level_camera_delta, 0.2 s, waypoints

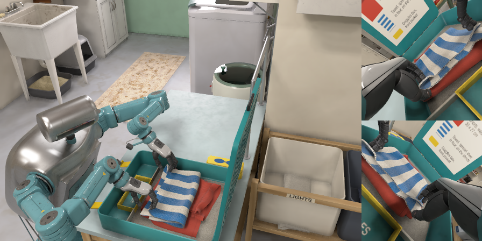R -171 1022 908, 10 99 -3, 98 -10 -19, 33, tips 15 23 125, 21 70 125, 4 71 125. L -102 1023 1109, 10 99 -3, -90 10 42, 32, tips 15 -23 124, 21 -71 125, 4 -70 125. Base. Camera 1893, -2 57 82, 100 4 0

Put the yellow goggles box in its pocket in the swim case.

R499489500500500503501t500500500i500500500m500501500 L499489500500500503501t500500500i500500500m500499500 B500500500
